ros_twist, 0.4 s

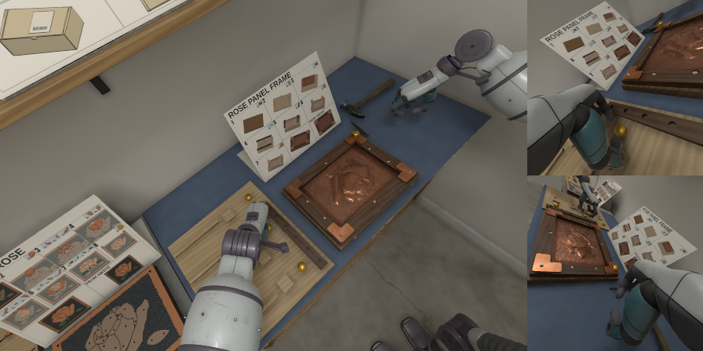R 682 -346 906, 0 0 -100, 53 85 1, 11, tips 24 36 133, 26 81 135, 8 54 93. L 652 287 826, 4 -3 -100, -86 51 -5, 21, tips 24 -29 134, 25 -87 135, 9 -55 93. Base. Camera 341 328 1607, 52 -16 -84, -52 -84 -16

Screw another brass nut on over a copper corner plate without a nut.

right_twist: {linear: {x: 0.000, y: 0.000, z: 0.000}, angular: {x: 0.00, y: 0.00, z: 0.00}}
right_gripper: {position: 0.011}
right_thumb: {thumb_x: 0.000, thumb_y: 0.000, thumb_z: 0.000}
right_index: {index_x: 0.000, index_y: 0.000, index_z: 0.000}
right_middle: {middle_x: 0.000, middle_y: 0.000, middle_z: 0.000}
left_twist: {linear: {x: -0.006, y: -0.005, z: 0.004}, angular: {x: 0.00, y: 0.01, z: 1.05}}
left_gripper: {position: 0.020}
left_thumb: {thumb_x: 0.000, thumb_y: 0.000, thumb_z: 0.000}
left_index: {index_x: 0.000, index_y: 0.000, index_z: 0.000}
left_middle: {middle_x: 0.000, middle_y: 0.000, middle_z: 0.000}
cmd_vel: {linear: {x: 0.000, y: 0.000}, angular: {z: 0.000}}
